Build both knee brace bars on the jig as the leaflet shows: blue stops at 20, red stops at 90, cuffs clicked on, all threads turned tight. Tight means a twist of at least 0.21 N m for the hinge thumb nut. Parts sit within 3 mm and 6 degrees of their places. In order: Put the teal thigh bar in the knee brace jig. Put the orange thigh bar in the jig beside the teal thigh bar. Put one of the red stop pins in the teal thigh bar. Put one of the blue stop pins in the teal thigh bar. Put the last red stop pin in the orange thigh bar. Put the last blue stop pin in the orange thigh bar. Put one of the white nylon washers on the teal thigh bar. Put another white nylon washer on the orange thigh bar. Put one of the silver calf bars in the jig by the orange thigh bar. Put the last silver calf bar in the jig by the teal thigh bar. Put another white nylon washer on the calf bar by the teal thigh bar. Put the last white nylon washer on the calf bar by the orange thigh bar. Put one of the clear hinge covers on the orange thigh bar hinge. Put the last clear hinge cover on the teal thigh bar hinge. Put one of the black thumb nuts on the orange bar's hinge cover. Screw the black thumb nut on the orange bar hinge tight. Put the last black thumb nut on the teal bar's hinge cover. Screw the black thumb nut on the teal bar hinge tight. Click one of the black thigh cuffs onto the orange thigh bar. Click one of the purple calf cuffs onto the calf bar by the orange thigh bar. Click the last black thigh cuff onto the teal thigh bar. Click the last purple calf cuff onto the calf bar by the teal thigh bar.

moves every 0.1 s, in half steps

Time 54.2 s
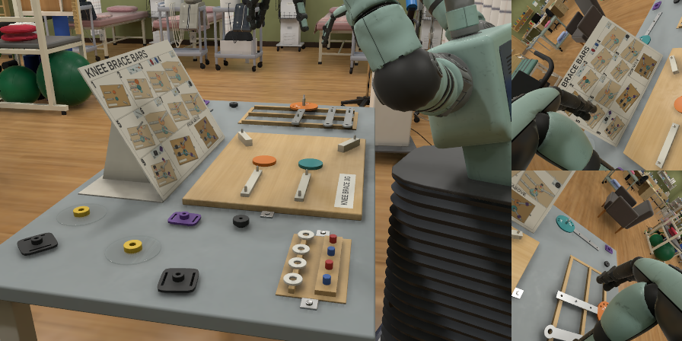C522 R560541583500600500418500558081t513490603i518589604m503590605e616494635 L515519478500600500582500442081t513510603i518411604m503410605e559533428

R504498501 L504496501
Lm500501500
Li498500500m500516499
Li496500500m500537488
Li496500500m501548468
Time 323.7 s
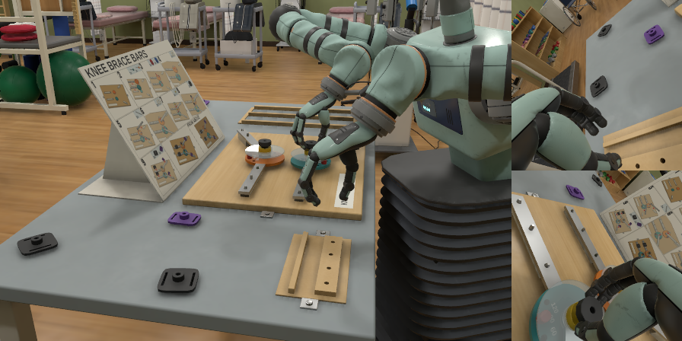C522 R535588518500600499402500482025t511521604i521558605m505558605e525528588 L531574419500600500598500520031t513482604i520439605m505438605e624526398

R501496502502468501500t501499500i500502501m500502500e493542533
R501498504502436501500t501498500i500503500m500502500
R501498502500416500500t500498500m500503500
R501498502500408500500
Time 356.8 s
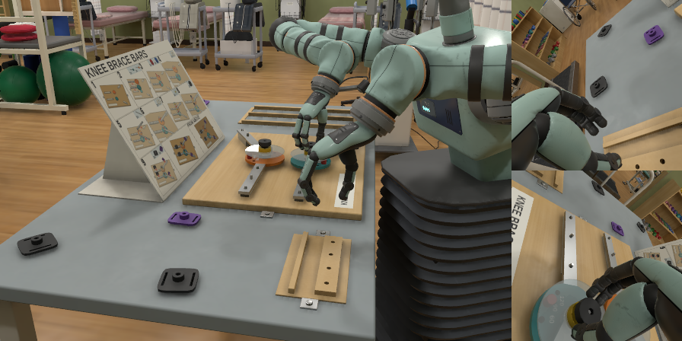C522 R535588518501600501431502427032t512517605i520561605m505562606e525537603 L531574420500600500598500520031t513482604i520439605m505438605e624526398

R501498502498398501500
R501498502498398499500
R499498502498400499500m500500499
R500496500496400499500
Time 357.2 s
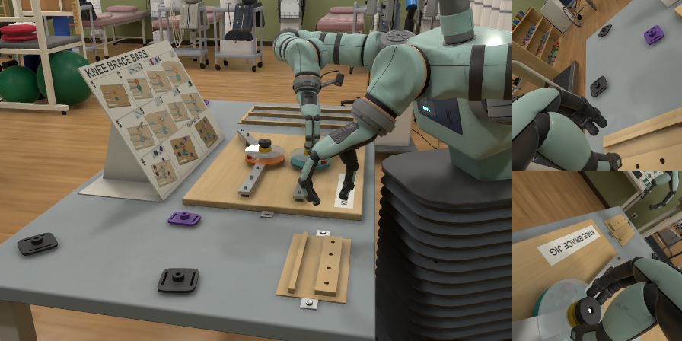C522 R535588519499600501502501400034t512516605i520562605m505563605e528546614 L531574420500600500598500520031t513482604i520439605m505438605e624526398

R500496500497408497500t500506500i500495500m500494500
R502496501499430498500m500495500
R502498501500464500500t500506500i500495500m500495500
R502498501500510500500t500502499i500499499m500500499
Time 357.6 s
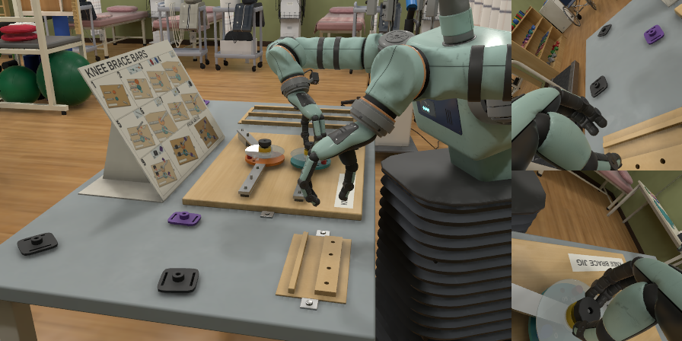C522 R535588518500600500541500409026t513520605i520558606m505558605e527551611 L531574419501600500598499520031t513482604i520439605m505438605e624526398

R503498503500550500500t501509498i499496499m500498499
R503498503500580500500t502517495i499493498m500495498
R501496502500594500500t503520494i499490498m500491497
R502496501500600500500t504520493i499489497
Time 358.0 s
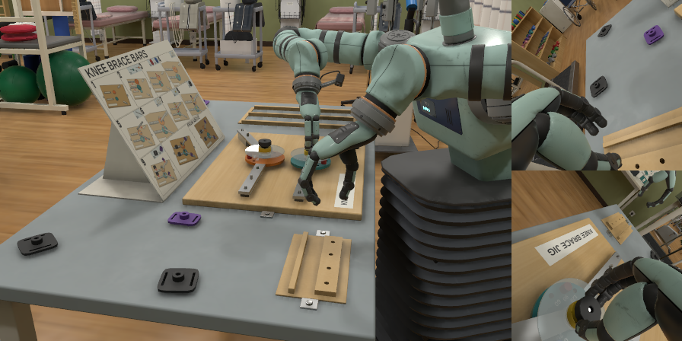C522 R535588519500600501480501402023t511523604i521558605m505558605e529544614 L531574420500600500598500520031t513482604i520439605m505438605e624526398

R502496501500600500500t504520493i498487496m499489496
R502496501499600502500t504519494i498488497m499490497
R502496501499602502500t504518495i498489497
R502496501499602502500t504517495i498490498m500492498
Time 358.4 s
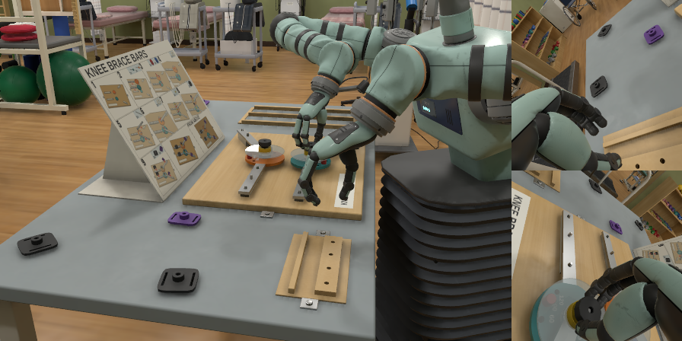C522 R535588518501600500417501444022t511522604i521557605m505557605e526534603 L531574420501600500598499520031t513482604i520439605m505438605e624526398

R502496501501592502500t502510498i499495499m500496499
R502496501501570502500t501501500i500499500m500499500
R501496502501536502500t501500500i500501500m500501500
R501496502502490501500t502499500i500502500m500501500
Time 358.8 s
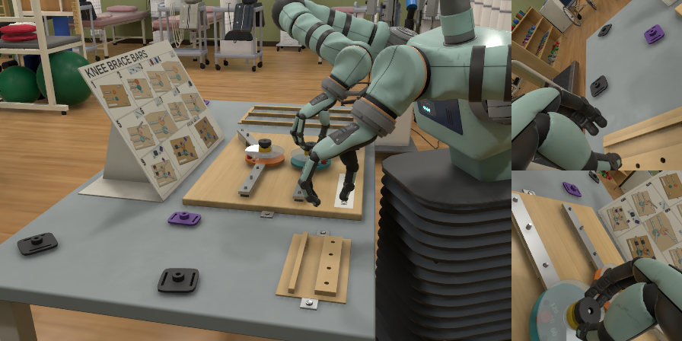C522 R535588518500600500402500480025t509520604i521558605m505559605e527522587 L531574419500600500598500520031t513482604i520439605m505438605e624526398

R501496502500448500500t502499500i500503500m500502500
R501498502500418500500t502498500i500503500m500503500
R501498502500400500500t502498500i500503500
R501498504500394500500t501498500m500501500
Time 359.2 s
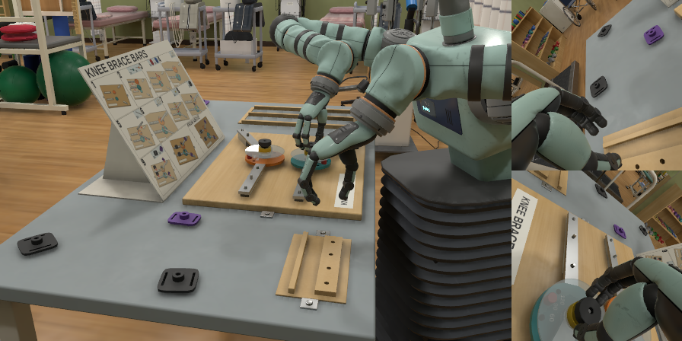C522 R535588518501600501434502425031t511518604i521561605m505561605e526535604 L531574420500600500598500520031t513482604i520439605m505438605e624526398

R501498502498394499500t501498500
R501498502498394499500m500501500e514550547
R499496502498394499500t501499500
R500496500496394499500
